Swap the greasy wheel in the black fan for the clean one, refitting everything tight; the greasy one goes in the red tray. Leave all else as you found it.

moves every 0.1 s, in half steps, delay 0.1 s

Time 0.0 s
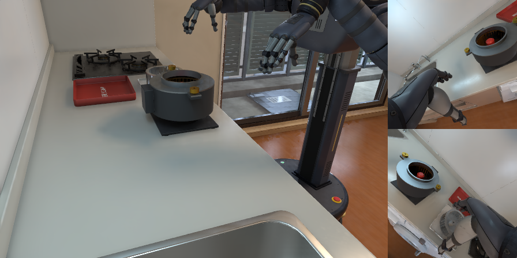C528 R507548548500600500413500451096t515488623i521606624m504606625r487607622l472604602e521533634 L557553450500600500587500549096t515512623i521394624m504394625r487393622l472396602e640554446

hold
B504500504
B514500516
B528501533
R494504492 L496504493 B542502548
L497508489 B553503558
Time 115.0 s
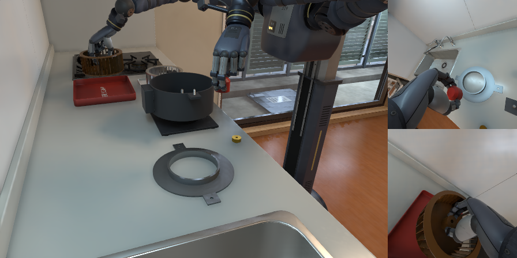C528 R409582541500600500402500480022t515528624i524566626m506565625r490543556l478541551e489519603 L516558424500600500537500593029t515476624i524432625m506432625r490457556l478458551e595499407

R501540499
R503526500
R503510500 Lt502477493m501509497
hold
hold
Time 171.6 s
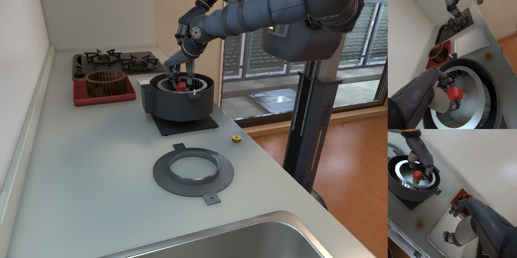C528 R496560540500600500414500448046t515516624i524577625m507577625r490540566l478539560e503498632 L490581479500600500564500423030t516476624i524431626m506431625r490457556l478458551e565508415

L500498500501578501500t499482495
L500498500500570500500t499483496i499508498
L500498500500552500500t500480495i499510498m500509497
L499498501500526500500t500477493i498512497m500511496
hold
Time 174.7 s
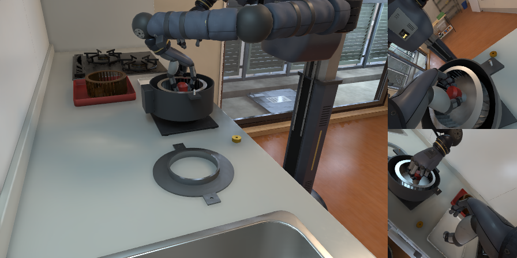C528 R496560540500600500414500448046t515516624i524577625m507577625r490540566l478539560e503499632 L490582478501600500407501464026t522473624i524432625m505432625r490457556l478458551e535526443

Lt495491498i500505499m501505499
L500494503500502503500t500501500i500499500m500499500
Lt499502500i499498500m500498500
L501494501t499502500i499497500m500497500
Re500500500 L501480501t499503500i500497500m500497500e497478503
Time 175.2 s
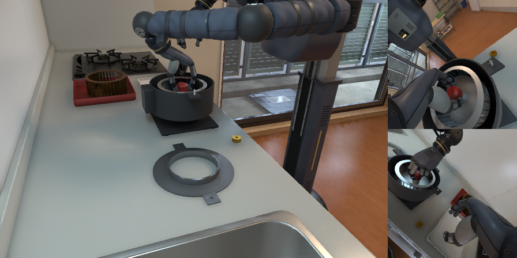C528 R496560540500600500414500449046t515516624i524577625m507577625r490540566l478539560e503499632 L489581479500600500406500465033t522477624i524429626m505429626r490457556l478458551e535526442

L500464500t496506500i500494500m500494500r500501502l500500502e497462503
L500452500t494506500i500497500m501497500r500502506l501502505e497460503
L501446499499498499500t495503500m501499499r500501504l501503505e501466501
L500438483500484500500t497500500r501503504l501502505
L497436462500466500500t498499500r500502504l500500503
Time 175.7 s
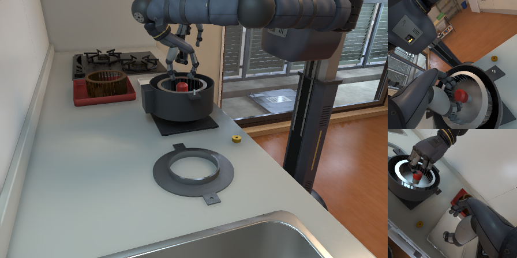C528 R496560540500600500414500448046t515516624i524577625m507577625r490540566l478539560e503498632 L489570478500600500407500463043t517482624i524425626m506425625r490459561l479460556e535518443

L497454434500442500500l500500502
L495484412500420500500r500500502l500500502e553494432
L494500398500410500500r500499501e562500426
L493504397500408500500r500499501e567508429
L493504400500408500500r500499501
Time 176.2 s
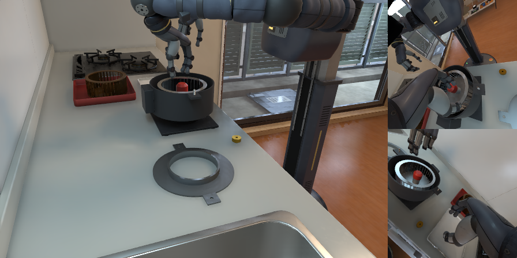C528 R496560540500600500414500448046t515516624i524577625m507577625r490540566l478539560e503499632 L488562458500600500447500415042t515482624i524425626m506425625r490460565l478461559e546514429

L494504401500406500500
L494502401500406500500
L496504400499408501500e576500451
L494512404499408501500e575498458
L493522411499408501500e573504464
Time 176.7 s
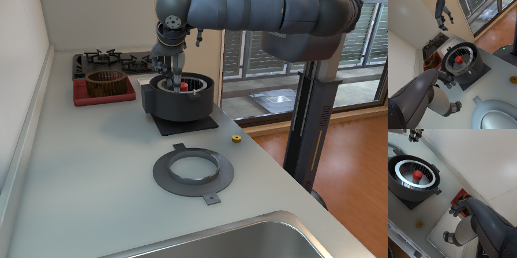C528 R496560540500600500414500448046t515516624i524577625m507577625r490540566l478539560e503499632 L486564431500600500530500405042t515482624i524425626m506425625r490460566l478461560e565517413

L493540422500408500500e571506471
L495556432500408500500
L497574442499408501500
L496582449499408501500
L497580456499416501500e521494495
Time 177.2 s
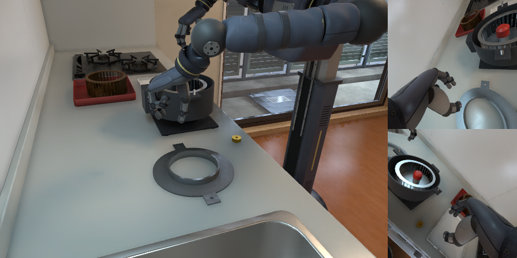C528 R496560540500600500414500448046t515516624i524577625m507577625r490540566l478539560e503498632 L485578412501600500592500461042t515482624i524425626m506425625r490460566l478461560e582519406

L497574462499424501500
L496568466499430501500
L496564469499432499500
L498552473499444499500
L498528484499470501500
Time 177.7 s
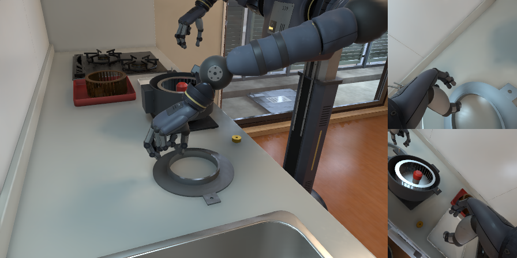C528 R496560540500600500414500449046t515516624i524577625m507577625r490540566l478539560e503499632 L484597401500600501595500530042t515482624i524425626m506425625r490460566l478461560e581518406

hold
L500500500
hold
hold
L500520503t500498500i500503500m500502500
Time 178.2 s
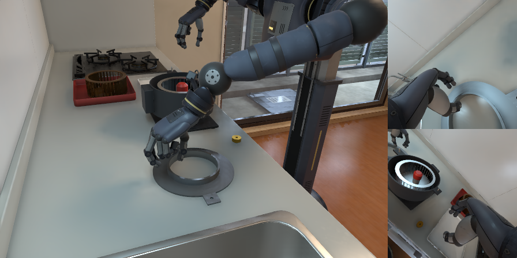C528 R496560540500600500414500448046t515516624i524577625m507577625r490540566l478539560e503499632 L484598401499600500594501534042t515482624i524425626m506425625r490460566l478461560e581519406

L500540503t500495500i500505500m500510500
L501544501i500506500m500504500e492530500
L500532503500498500500t500496500i500506500m500505500
L501518501t500496500i500505500m500503500
Lt500496500
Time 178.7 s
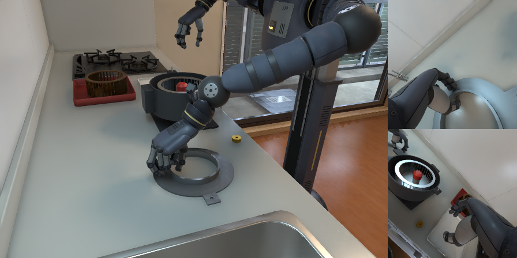C528 R496560540500600500414500449046t515516624i524577625m507577625r490540566l478539560e503499632 L484607401500600500594500535029t515477624i524432626m506432625r490460566l478461560e580523406

Lt500498500i500501500m500499500
Lt500492498i500505499m500504499r500500499l501500499
L501500499t501482495i499510497m500509497r500500497l501500497
Lt503467486i497518494m499517493
Lt506457473i496525489m499523488r500500497l500500497
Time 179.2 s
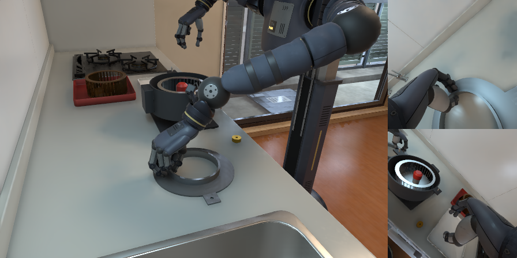C528 R496560540500600500414500448046t515516624i524577625m507577625r490540566l478539560e503499632 L484607401500600500594500535006t516462621i523442624m506440623r490460564l479461558e579523406

L500498500t506463474i497522489m499519489r500500497l500500498
Lt507464474i496524488m500520489l500500498
Lt507463473i496525487m500520489r500500497l501499498
Lt507462472i496526486m499521488l501499498
Lt507461471i495526486m499521487r500499497l500499498
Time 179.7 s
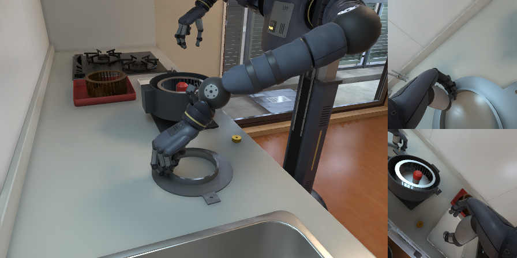C528 R496560540500600500414500448046t515516624i524577625m507577625r490540566l478539560e503499632 L484607401499600500594501535000t516456620i523445623m505446622r490460559l479460554e580523406

hold
L500498500t507460470l500499498
L500486500
L500472500r499499499l500499499
L501452501
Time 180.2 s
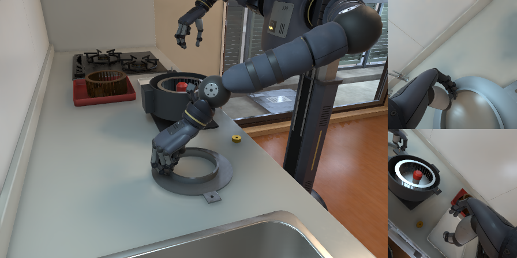C528 R496560540500600500414500448046t515516624i524577625m507577625r490540566l478539560e503499632 L484605401499600500594501535000t517456620i523445624m506446623r490459557l479458551e580523406

L501436501
L500424500i495526485r500498499
L500426503
L501452501
hold
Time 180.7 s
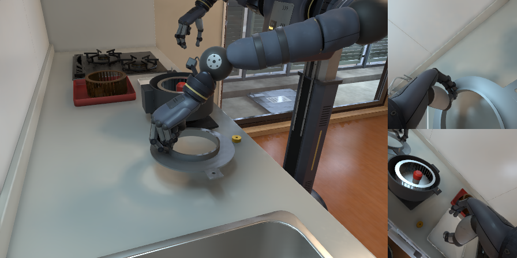C528 R496560540500600500414500448046t515516624i524577625m507577625r490540566l478539560e503499632 L484588401499600500594501535000t517456620i523445624m506446623r490457556l478458551e585517405

hold
hold
L500498503500500497500
L500492503
L500468500e501484501
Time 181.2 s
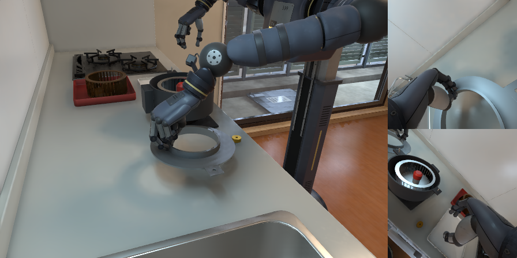C528 R496560540500600500414500448046t515516624i524577625m507577625r490540566l478539560e503499632 L484588401500600500594500535000t517456620i523445624m506446623r490457556l478458551e584517405

L500438500501502499500e508478500
L500412500e513468501
L502402504
L499402518501502499500
L494412538
